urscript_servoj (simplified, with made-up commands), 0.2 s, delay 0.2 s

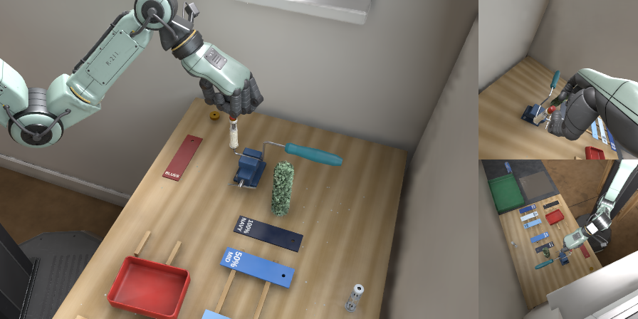R joints -14 17 115 -26 -98 30, 631 58 204, 6 -3 -100, 88 -47 7, 14, tips 22 32 128, 23 80 130, 8 52 89, -13 48 80. Torso joints 689. Base. Camera 611 -632 859, 3 64 -76, 100 -6 -1
servoj([-0.2459, 0.2909, 2.0130, -0.4589, -1.7138, 0.5280])
rq_move(223)
set_thumb([0.022, 0.032, 0.128])
set_index([0.023, 0.080, 0.130])
set_middle([0.008, 0.052, 0.089])
set_ring([-0.013, 0.048, 0.080])
set_torso([0.689])
set_base([0.000, 0.000, 0.0000])

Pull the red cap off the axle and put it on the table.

servoj([-0.2457, 0.2587, 1.9752, -0.4553, -1.6504, 0.5597])
set_thumb([0.022, 0.032, 0.129])
set_ring([-0.013, 0.049, 0.080])
set_base([0.000, 0.000, 0.0001])
